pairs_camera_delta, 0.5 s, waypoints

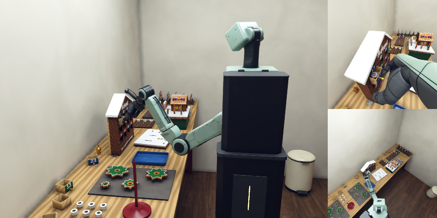R -229 59 1715, -56 80 21, 9 -20 98, 42, tips 19 14 149, 19 98 150, 8 52 89, -13 48 79. Base. Camera 1611, -2 -96 -28

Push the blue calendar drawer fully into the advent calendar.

position x=-26 y=+2 z=-4 rotation rx=-0.1 ry=+0.1 rz=-0.1 grip=+1 thumb thumb_x=+0 thumb_y=+0 thumb_z=+0 index index_x=+0 index_y=+1 index_z=+0 middle middle_x=+0 middle_y=+0 middle_z=+1 ring ring_x=+0 ring_y=+0 ring_z=+0 | base forward=+0 left=+0 turn_left=+0.0
